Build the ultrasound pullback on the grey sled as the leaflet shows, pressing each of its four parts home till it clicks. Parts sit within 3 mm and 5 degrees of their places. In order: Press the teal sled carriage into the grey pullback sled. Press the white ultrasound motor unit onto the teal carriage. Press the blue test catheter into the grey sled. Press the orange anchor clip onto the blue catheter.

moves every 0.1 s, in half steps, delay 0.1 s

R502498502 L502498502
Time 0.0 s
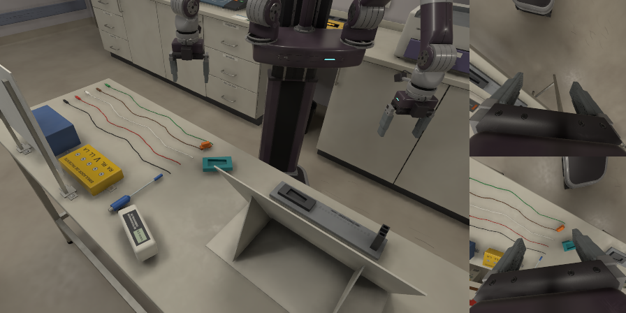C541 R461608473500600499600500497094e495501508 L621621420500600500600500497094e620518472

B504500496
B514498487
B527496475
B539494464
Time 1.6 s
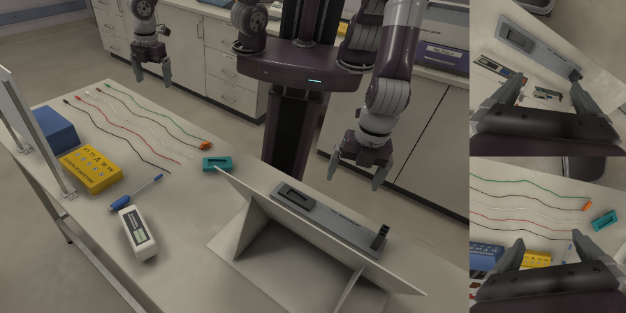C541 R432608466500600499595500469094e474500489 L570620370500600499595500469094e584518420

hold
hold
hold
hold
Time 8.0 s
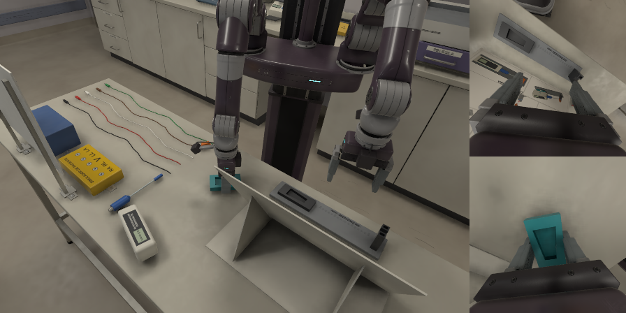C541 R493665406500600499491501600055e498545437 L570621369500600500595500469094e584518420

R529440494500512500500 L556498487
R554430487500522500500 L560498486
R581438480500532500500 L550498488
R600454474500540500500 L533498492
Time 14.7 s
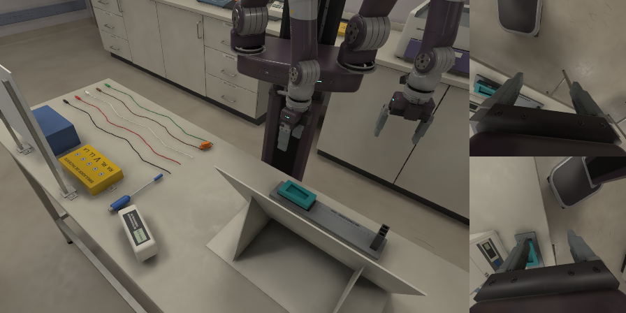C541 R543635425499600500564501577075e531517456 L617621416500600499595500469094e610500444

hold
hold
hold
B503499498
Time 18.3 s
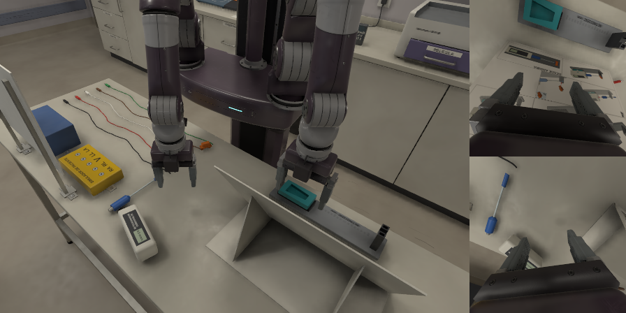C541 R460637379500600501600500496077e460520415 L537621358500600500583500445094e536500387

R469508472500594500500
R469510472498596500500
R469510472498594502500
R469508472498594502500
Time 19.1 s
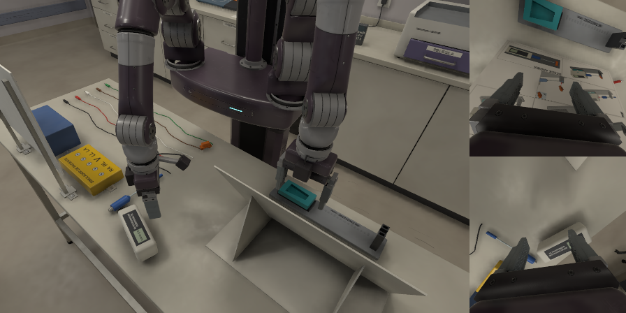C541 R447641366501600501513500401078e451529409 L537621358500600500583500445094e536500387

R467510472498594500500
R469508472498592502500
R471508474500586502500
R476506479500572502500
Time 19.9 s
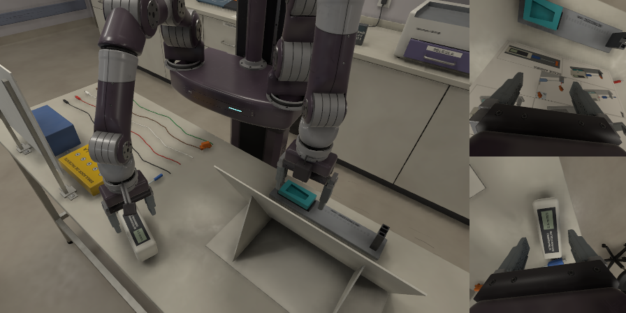C541 R437645356500600499419500442078e445538404 L537621358500600500583500445094e536500387

hold
hold
hold
hold
R499516504498498500500
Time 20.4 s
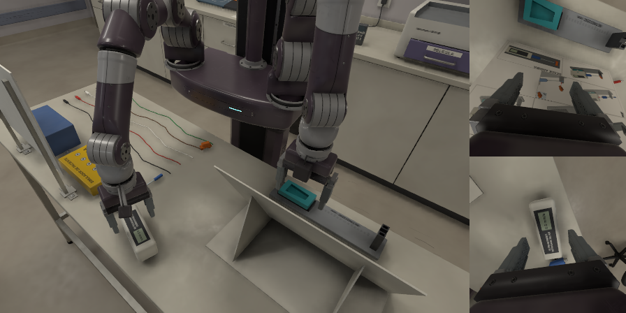C541 R437645355500600500416500445078e445538404 L537621358500600500583500445094e536500387

R500534502
R500546502
R500546502
R499536504
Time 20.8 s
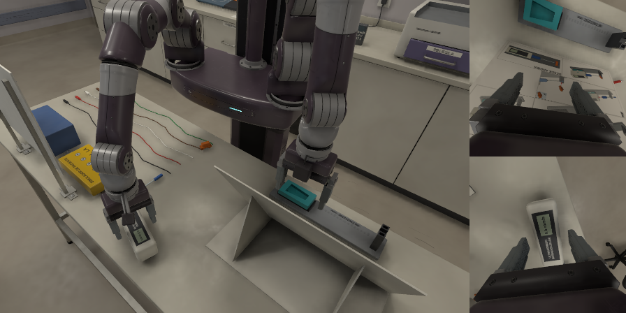C541 R437653355500600499417500445078e445543403 L537621358500600500583500445094e536500387

R499524504
R500510502
R500504502
hold
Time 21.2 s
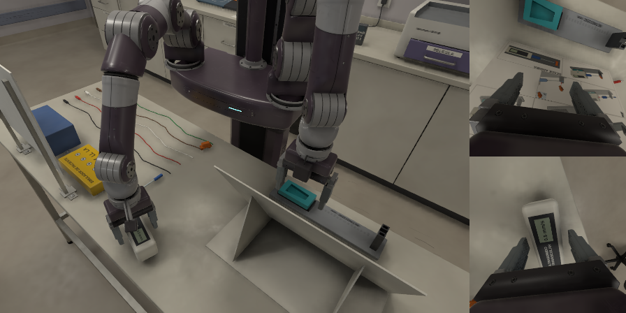C541 R437657355500600499417500445078e444548401 L537621358500600500583500445094e536500387

R499500504
R499498504500500500460
R499498504500500500460
R500498502500500500460
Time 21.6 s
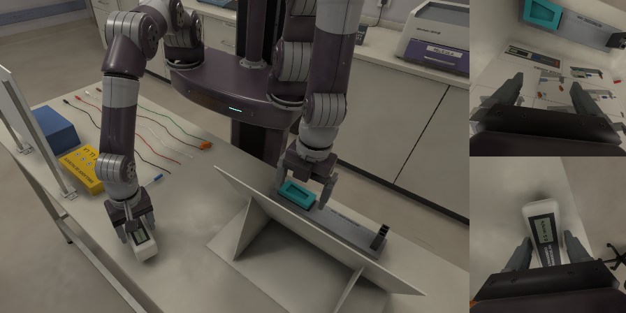C541 R437658355500600499417500445064e444548401 L537621358500600500583500445094e536500387

R500500502500500500490
R500500502500500500490
R500500502500500500490
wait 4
R499482504 L499478504
R495460509 L495456505
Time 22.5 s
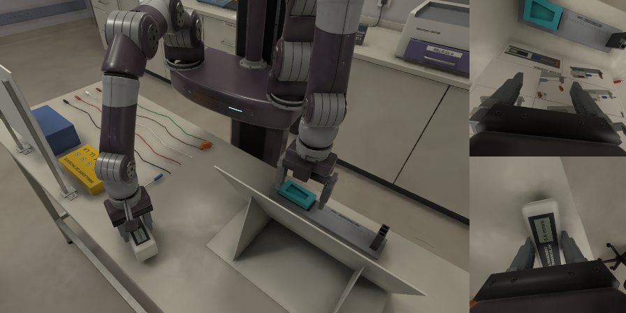C541 R437657355500600499417499445052e444548401 L537621358500600500583500445094e536500387

R478434529 L480432516
R461424555 L458420527
R442432575 L430432541500502500500
R430450590 L407454551
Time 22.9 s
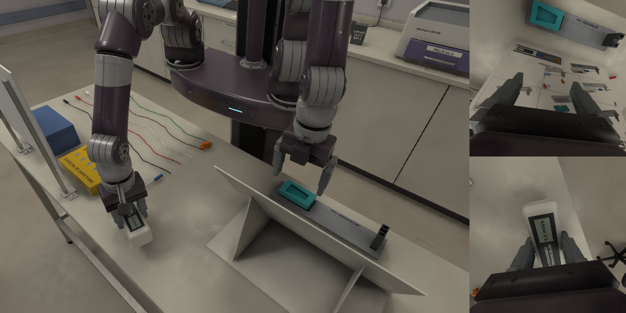C541 R434649359500600499417499444052e442536406 L534611359500600499583499445094e535493400

R425468595 L394478557502504500500
R425476597 L390494556
R425480599 L390506556502504502500
R425482599 L390510554501504504460
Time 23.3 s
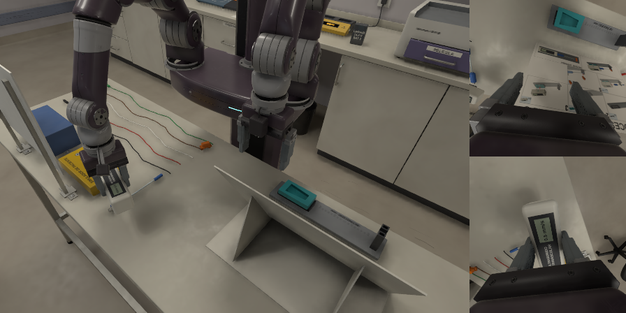C541 R417639380500600498417499445052e432524417 L511602371502600499582498443094e529491410

R425484597 L389512550501502504460
R423484599 L385512546499502506477
R423482599 L382514539499504506500
R425484597 L383514533499504506500
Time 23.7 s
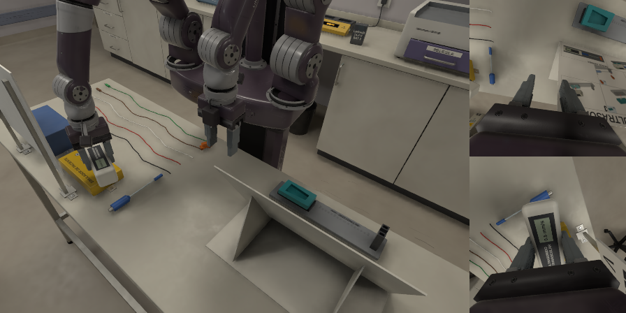C541 R401637401500600498417499445052e422519429 L487605381501600497581498442050e519492409

R430484594 L382514525497502508500
R434484588 L381512519495502507500
R444486574 L379512513495504507500
R454488559 L376514506495504509500
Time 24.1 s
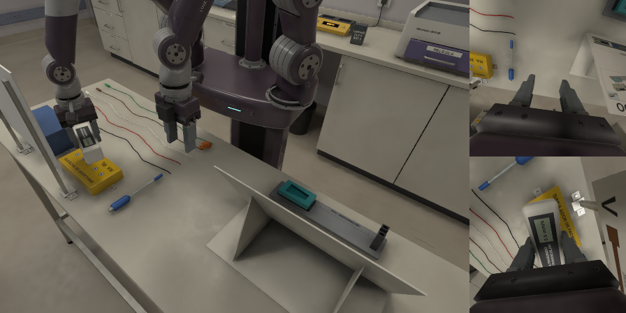C541 R385634420500600498417499445052e413516442 L462608386498600495580498440050e504498408

R469490540 L377520502495504509500
R481492526 L381526501493502509500
R492494515 L389544500493502509500
L399564499495502509500
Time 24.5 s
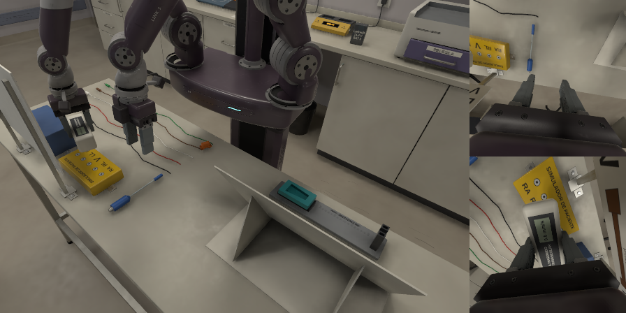C541 R378633430500600499417499445052e409515448 L436611387494599490579499438050e488507408

L419586500495502507500
L439600500495502507500
L464608499
L484606500
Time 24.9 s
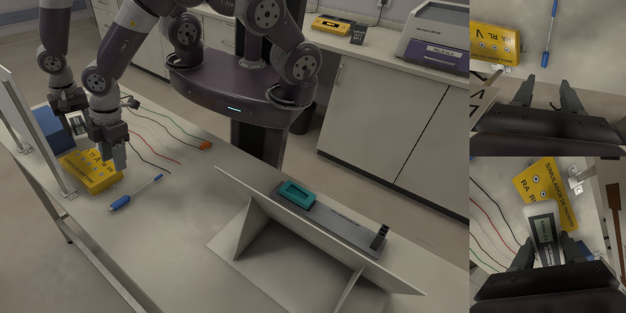C541 R377633431499600499417499445052e409515449 L418628387491599487578499437050e473524407

L496592501
L502574502
L504552501
L504532501
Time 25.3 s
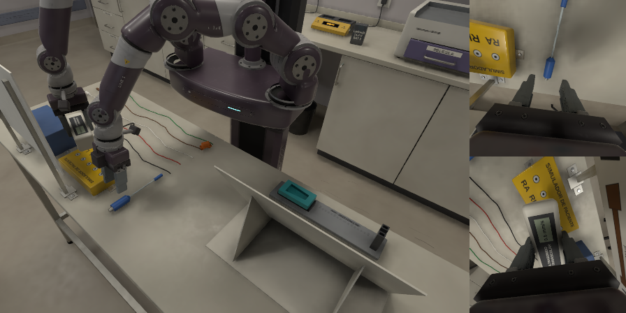C541 R377633431499600499417499445052e409515449 L415646387490599486578500437050e466539406

L504516501
hold
hold
hold
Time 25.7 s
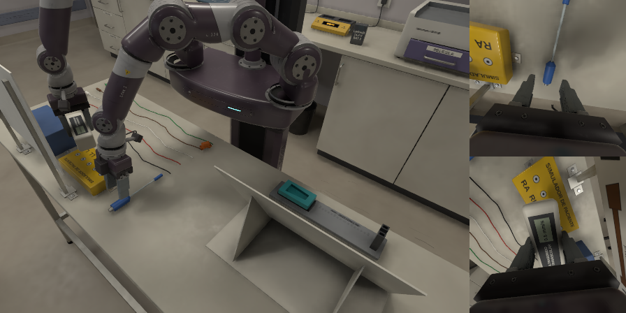C541 R377633431500600499417499445052e409515449 L415652387489598486578500437050e465542405

hold
L504498501
R506494499 L506498499
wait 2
L504498501
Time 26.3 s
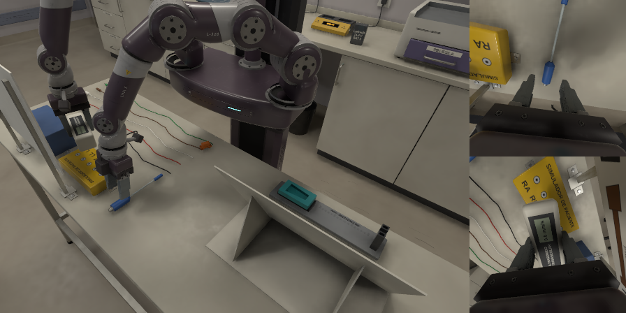C541 R378633430500600499417499445052e409515449 L415652386489598486578500437050e465542405

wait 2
L504512501
L504528501
L502542500
L502546500
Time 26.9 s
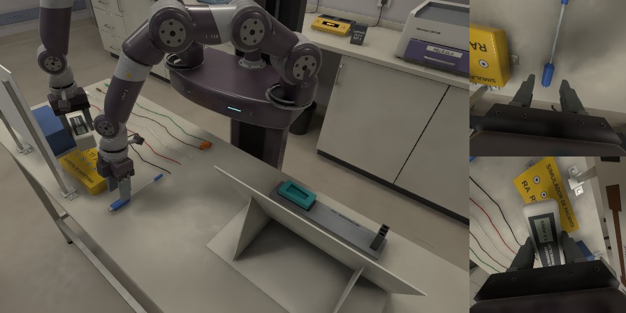C541 R378633430500600499417499445052e409515449 L416654386489598486578500437050e464545405

L504538501
R504496501 L504526501
L504512501
L504504501
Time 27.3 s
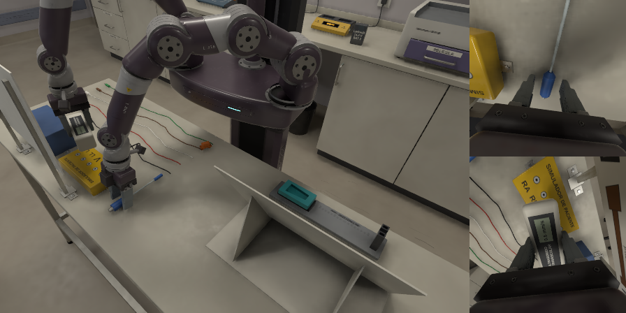C541 R377633430500600499417499445052e409515448 L415663386489598486578500437050e462552404

L502500500
hold
hold
L502498500500502500460
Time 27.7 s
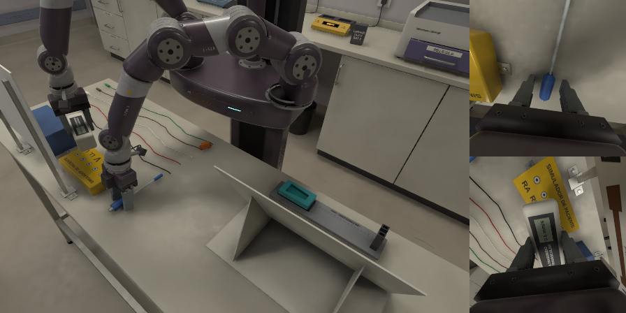C541 R378633430500600499417499445052e409515448 L415665386489598486578500437050e462552404

L504498501500502500460
L504498501500500500467
hold
hold
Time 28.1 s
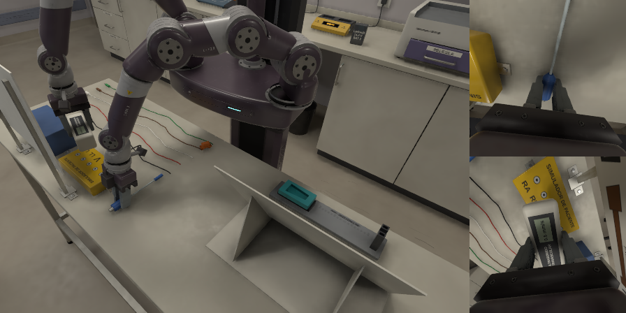C541 R378633430500600499417499445052e409515448 L415665386489598487577500437022e462552404

hold
L504476501
L506454499
L522434489
L537426479
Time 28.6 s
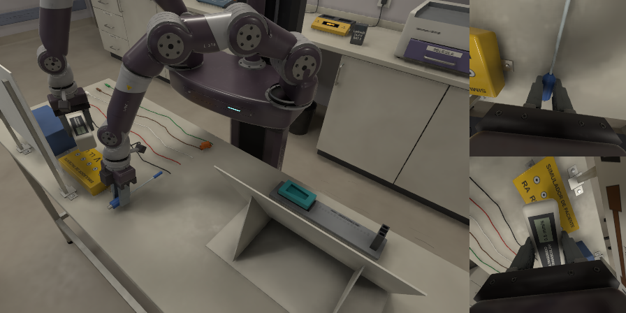C541 R378633430500600499417499445052e409515448 L416660386489598486577500437022e463548404

L548436470
L552460468
L544480473
L531490482
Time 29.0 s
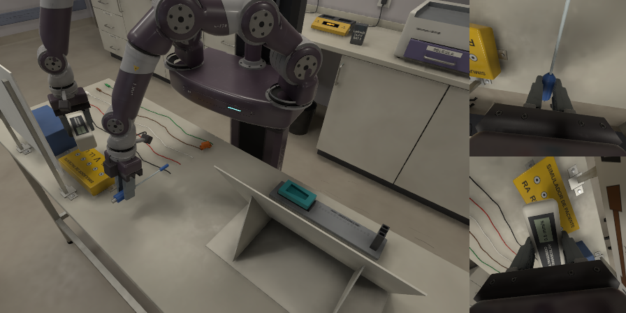C541 R378633430500600499417499445052e409515448 L424648380488598487577501437022e470535401

L517496492
hold
hold
hold
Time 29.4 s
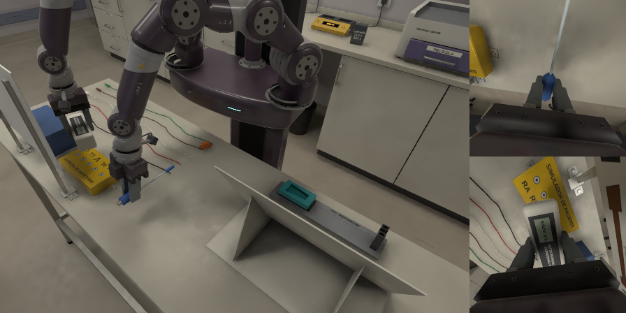C541 R378633430500600499417499445052e409515449 L428647378489598487577500437022e471533399

B498502501
B490506504
B479513508
B468519512
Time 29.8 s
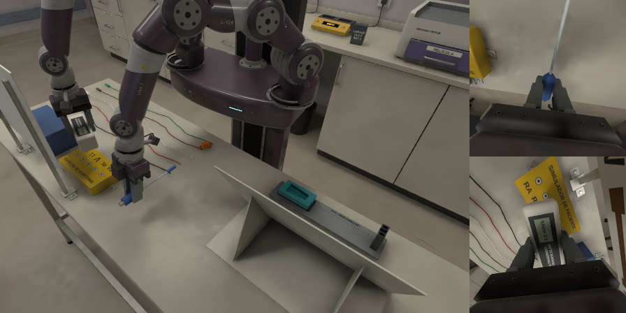C541 R380633430500600499417500444052e411515449 L431648378490599487578500437022e473533400

B459525515
B451529517
B446532519
B445532520
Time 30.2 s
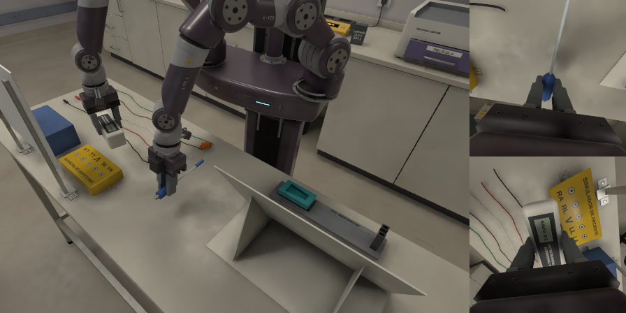C541 R402632435499600499420499440052e430515454 L455647385490598486581500441022e494533407

B445532520
B448531519
B454528517
B462523514
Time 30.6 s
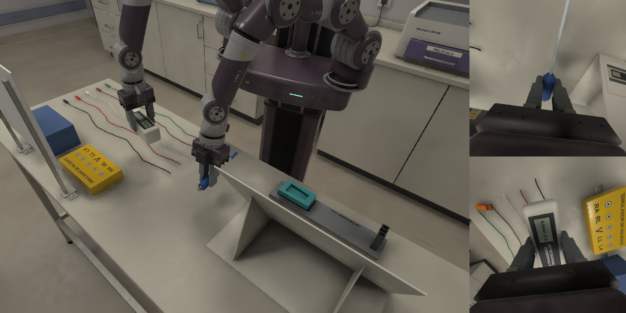C541 R424633440500600499423499436052e453515461 L480647393490598485584500445022e520533418

B472517511
B483510507
hold
hold
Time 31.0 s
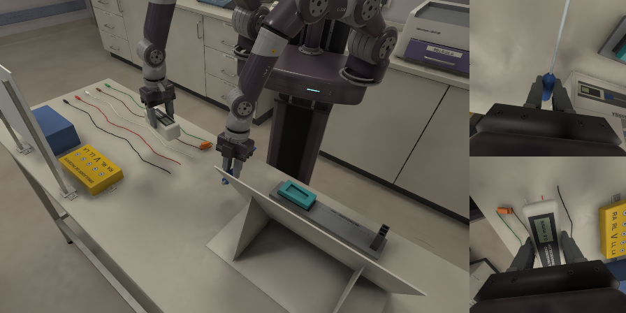C541 R439632444499600499425499434052e467515465 L496647399490598485585500448022e535534425

hold
hold
hold
hold
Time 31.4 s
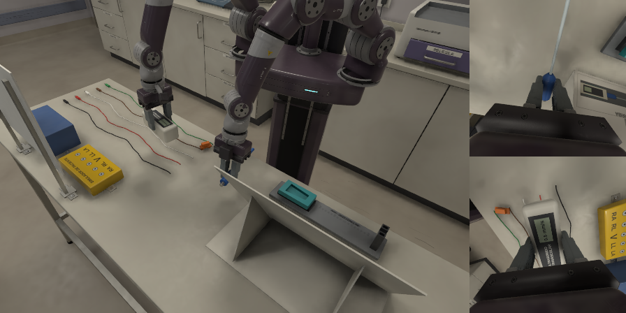C541 R438633443500600499425499434052e467515465 L495648398491598485585500448022e535533425

hold
hold
R517496492500486500500 L502478500
R537494482500470500500 L506452499500502500500
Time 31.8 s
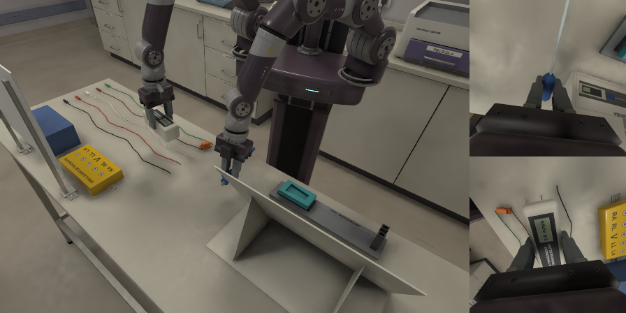C541 R438633443500600499426499433052e467515465 L495647398491598485585500448022e535533425

R562490472500450500500 L517422496500506500500
R581488462500434500500 L534410488500516500500
R595488454500420500500 L566426474500532500500
R599490450500414498500 L594458462502548498500
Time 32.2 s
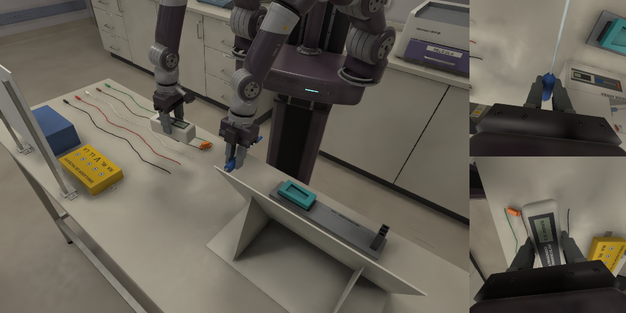C541 R452632436499600500459499409052e474513461 L500631396489598485580500440022e542522427

R599492448500412498500 L609488453502558498500
R601492448500412498500 L616506448500564500500
R599490450498412498500 L616514446498568500500
R601490450498412498500 L614514446498572500500
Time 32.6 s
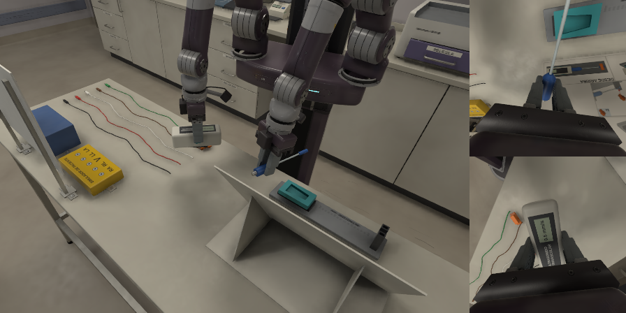C541 R470631426500600500514500401052e486512454 L519629387484598491553501415022e556515419

R601490450500412500500 L611516440500574498500
R599490450500412500500 L605516433500574500500
R600490446500410498500 L600518424498572500500
R600492446500412498500 L595518419498568500500
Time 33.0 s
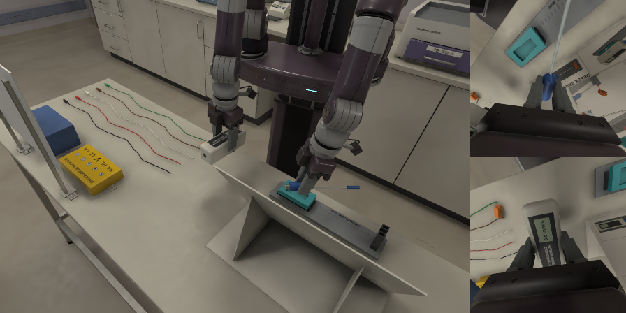C541 R494630414499600500577501436052e500512449 L545633372481598502496501400022e570518408

R599492448498412498500 L589516419498566498500
R599490450498412498500 L585512420496560498500
R597490450498412498500 L571510434496550498500
R599492448498410498500 L559508447496540498500
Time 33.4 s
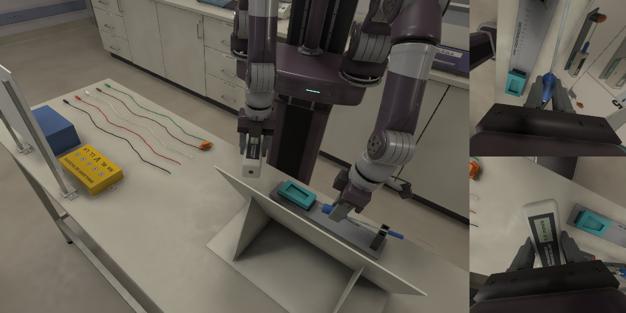C541 R515628403499600500600501496052e512514444 L563636355484598509452500412022e581527396

R599498448498412498500 L541506463498528498500
R595506450498414498500 L525504477498518500500
R587520453498422500500
R574532461498434500500 L502498500
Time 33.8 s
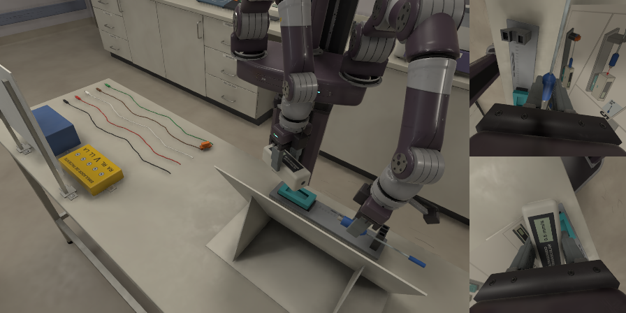C541 R536630392500600500582500557052e524520439 L571638347486599510437499422022e586532391

R547542476498458498500
R522544489498480498500
R506536497
R500524500
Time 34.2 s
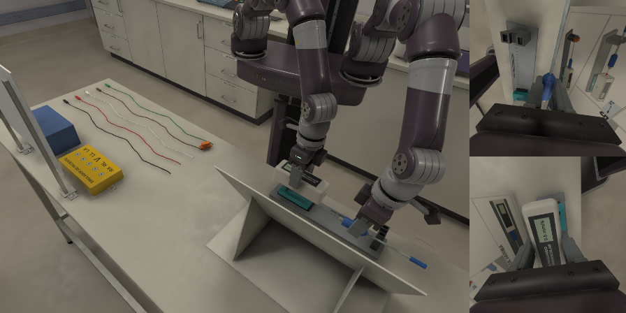C541 R545639387500600500564500577052e531531434 L571638347487599510437499422022e586533391

hold
R499500504
R499496504
hold
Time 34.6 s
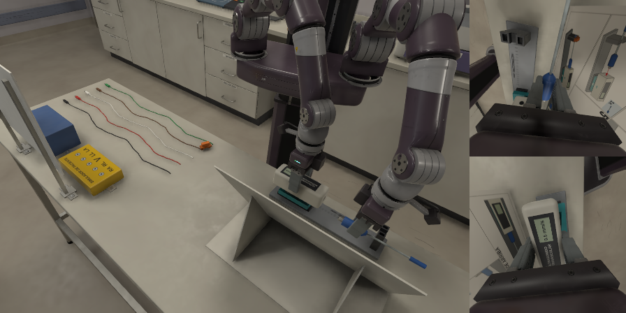C541 R545642387500600500564500577052e531533432 L571638347487599510437499422022e586533391

hold
hold
R498496504 L498498504
R496496503 L496496503
L496496503
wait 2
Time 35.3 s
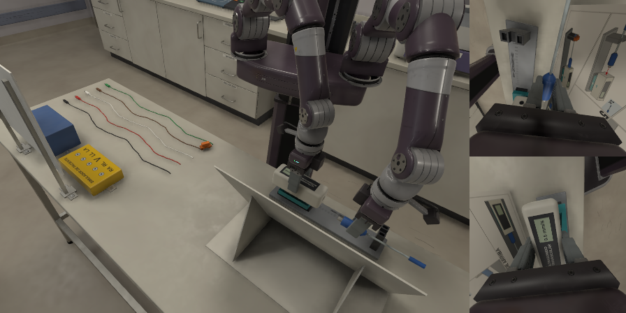C541 R545642387500600500564500577052e531533432 L570637347487599510437499422022e586533391

R504496517500498500500
R511498528
R511500528
R507500523500498498500
